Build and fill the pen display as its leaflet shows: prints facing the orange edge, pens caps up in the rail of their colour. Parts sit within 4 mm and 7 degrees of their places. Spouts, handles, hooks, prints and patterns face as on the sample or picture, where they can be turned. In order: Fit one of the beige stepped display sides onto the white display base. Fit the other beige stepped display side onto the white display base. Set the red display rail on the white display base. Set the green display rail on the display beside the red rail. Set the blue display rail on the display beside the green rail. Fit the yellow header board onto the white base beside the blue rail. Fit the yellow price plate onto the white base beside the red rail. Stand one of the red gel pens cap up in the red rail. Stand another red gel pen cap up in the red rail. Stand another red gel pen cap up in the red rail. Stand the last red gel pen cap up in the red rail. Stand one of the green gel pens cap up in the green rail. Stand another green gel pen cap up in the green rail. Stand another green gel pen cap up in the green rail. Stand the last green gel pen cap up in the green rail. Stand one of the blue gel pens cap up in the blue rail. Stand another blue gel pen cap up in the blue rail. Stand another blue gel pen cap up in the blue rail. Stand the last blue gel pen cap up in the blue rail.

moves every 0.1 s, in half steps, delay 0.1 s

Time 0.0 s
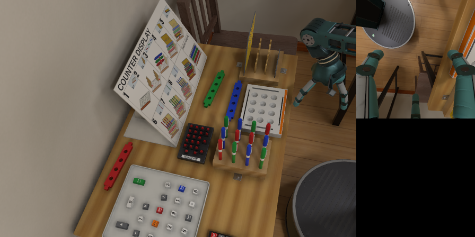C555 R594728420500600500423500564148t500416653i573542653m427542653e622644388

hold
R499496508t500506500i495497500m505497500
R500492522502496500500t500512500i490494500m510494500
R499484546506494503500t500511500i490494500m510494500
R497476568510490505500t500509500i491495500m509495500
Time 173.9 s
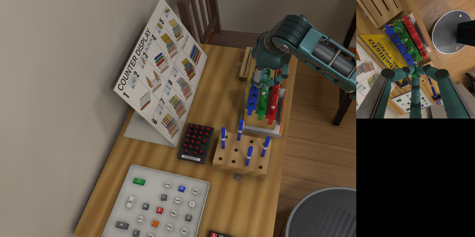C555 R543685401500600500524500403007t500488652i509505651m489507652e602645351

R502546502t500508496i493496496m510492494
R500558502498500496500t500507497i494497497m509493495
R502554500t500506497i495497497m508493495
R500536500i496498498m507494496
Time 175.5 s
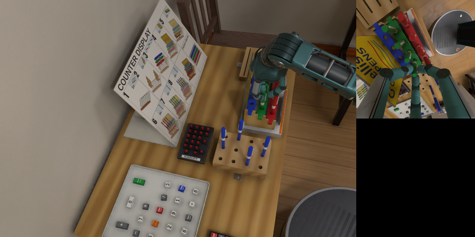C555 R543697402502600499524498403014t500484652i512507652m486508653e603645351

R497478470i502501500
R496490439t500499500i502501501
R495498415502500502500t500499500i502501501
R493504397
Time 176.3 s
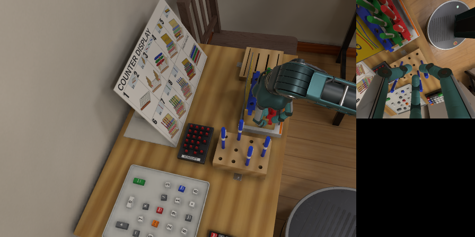C555 R541693374500600500523500403019t500482652i515509653m484509653e608647342

R497532470
R499536488
R500534496
R500520500
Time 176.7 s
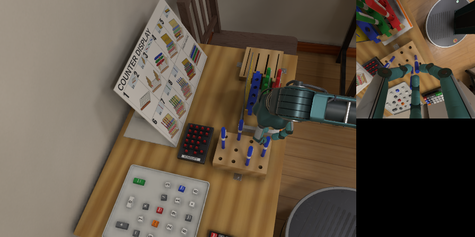C555 R540699365500600501522501403020t500482652i515509653m484509653e609647341

R500508500
hold
hold
R502502496t500505500i495497500m505497500
R505502494
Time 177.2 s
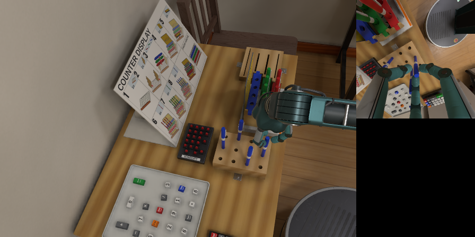C555 R540701365500600500522500403020t500482652i515509653m484509653e610647341

R503502494t500505500i495497500m505497500
Rt500501500i498499499m502499499
Rt500510494i487492491m514492491
R500498500t500519489i476486482m524486482
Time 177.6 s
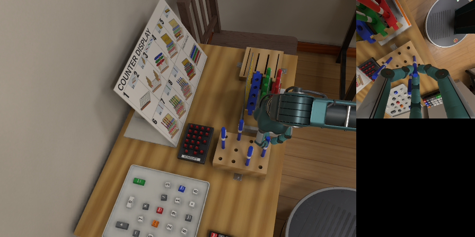C555 R541701364500600500522500403011t500486653i512507653m488507653e610647340

R500484500t500522487i473484479m527484479
R500466500t500524485i470483476m531482475
R500440500t500526483i469482474m532481472
R500422500
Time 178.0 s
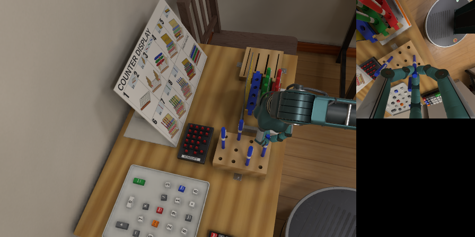C555 R541697364500600500522500403007t500488651i509505651m490506652e610647341

R500420504t500525483i470483474m532481473
R497434510
R488450535
R479466562i469482473m533481471
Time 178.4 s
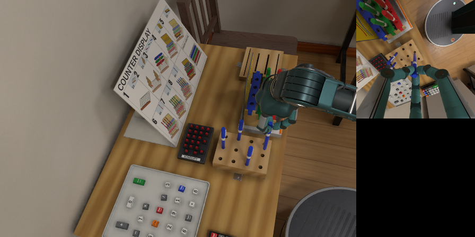C555 R540683365500600500523500403006t500488651i509505651m489506652e607646341

R473476588t500526483
R473482600t500526482
R479484604500498500500m533480470
R487484605
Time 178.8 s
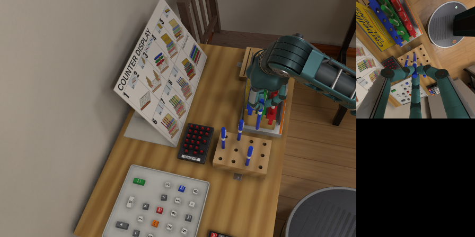C555 R536677381500600500522500403006t500488651i509505651m489506652e598644346

R499482606
R507482605
R517482606
R525484603
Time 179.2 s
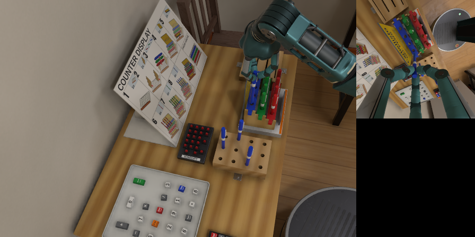C555 R536673406500600499523499403006t500488651i509505651m490506651e591640359

R530486596
R531488584
R523498563
R516512538
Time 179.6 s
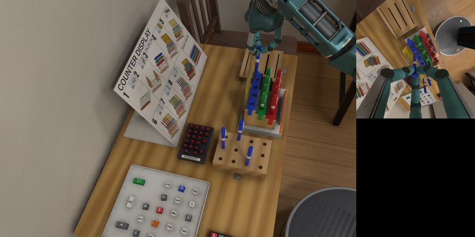C555 R542671425500600500523500403006t500488651i509505651m490506651e591637367

R506524517
R502530504i468482472m534480469
R500522498
hold
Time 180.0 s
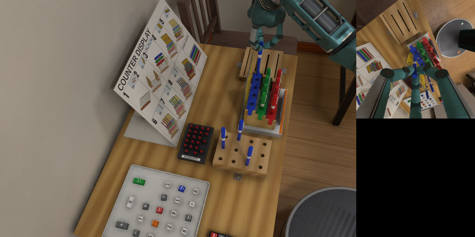C555 R543675428500600500523500403006t500488651i509505651m490506651e592638367

hold
hold
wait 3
R500506498t500527482i469482473m533479470
R501512494m533479470
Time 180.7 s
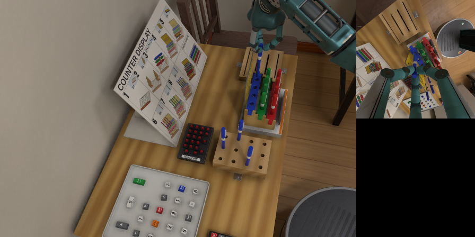C555 R543676428500600500523500403006t500488651i509505651m490506651e593638367

Rm533479470
R500508498m533479470
R498514500m533479470
R500522500m533479470
